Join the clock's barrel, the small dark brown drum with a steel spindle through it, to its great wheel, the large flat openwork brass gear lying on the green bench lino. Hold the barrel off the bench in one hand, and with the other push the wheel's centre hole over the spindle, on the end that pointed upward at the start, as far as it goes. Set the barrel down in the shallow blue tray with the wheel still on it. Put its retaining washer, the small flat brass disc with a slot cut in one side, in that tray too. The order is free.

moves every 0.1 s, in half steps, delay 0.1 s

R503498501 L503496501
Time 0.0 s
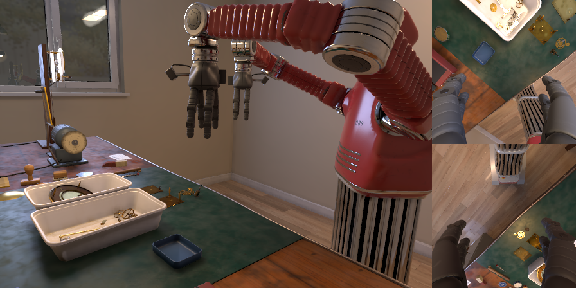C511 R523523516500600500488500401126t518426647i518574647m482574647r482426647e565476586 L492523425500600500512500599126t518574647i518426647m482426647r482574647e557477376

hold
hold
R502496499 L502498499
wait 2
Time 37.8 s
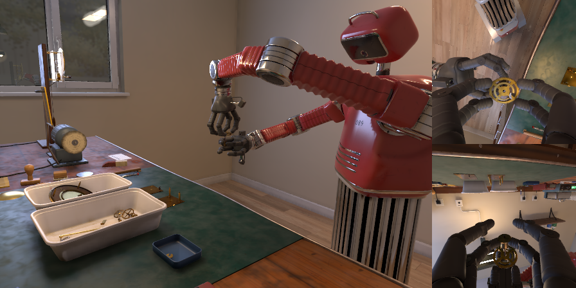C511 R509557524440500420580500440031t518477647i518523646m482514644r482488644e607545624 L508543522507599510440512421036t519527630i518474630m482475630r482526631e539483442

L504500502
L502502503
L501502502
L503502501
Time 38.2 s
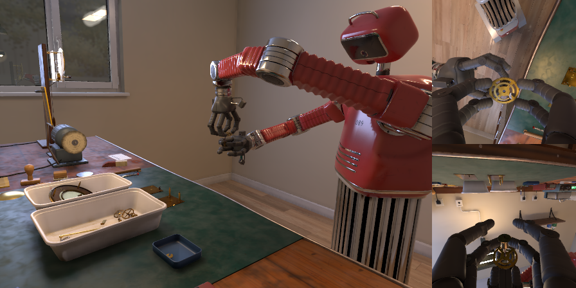C511 R509557524440500420580500440031t518477647i518523646m482514644r482488644e607545624 L509544523507599510440512421036t519527630i518474630m482475630r482526631e539483442

hold
hold
L502500499t500490495i500516493m500516493
hold
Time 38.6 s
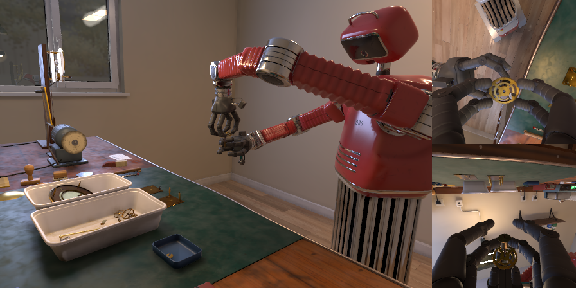C511 R509557524440500420580500440031t518477647i518523646m482514644r482488644e607545624 L509544523507599510440512421036t519527630i518474630m482475630r482526631e539483442

hold
Lm500514494
hold
hold
L502502499
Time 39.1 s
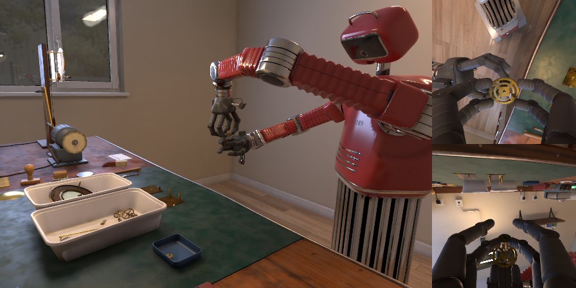C511 R509556524440500420580500440031t518477647i518523646m482514644r482488644e607545624 L509545523507599510440512421036t519526630i518475630m482476630r482524630e539483442

L502506499
L503512501
L503514501
L504514502
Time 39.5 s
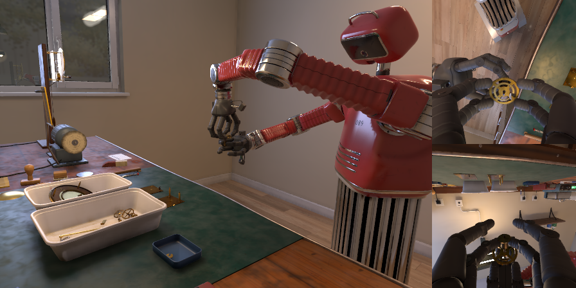C511 R509557524440500420580500440031t518477647i518523646m482514644r482488644e607545624 L509547523507599510440512421036t519526630i518475630m482476630r482524630e538484442

L503512501
L503510501
L503506501
L503504501
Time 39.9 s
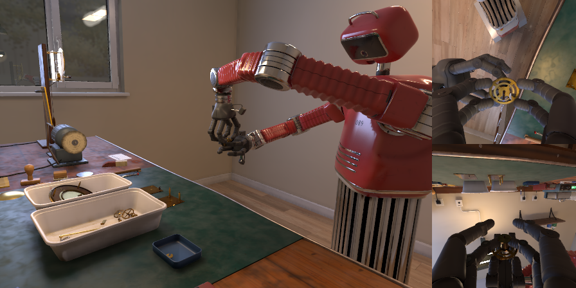C511 R509557524440500420580500440031t518477647i518523646m482514644r482488644e607545624 L509550523507599510440513421036t519526630i518475630m482476630r482524630e538486442

hold
hold
hold
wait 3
Lt500495498i500508497m500507498r500492497
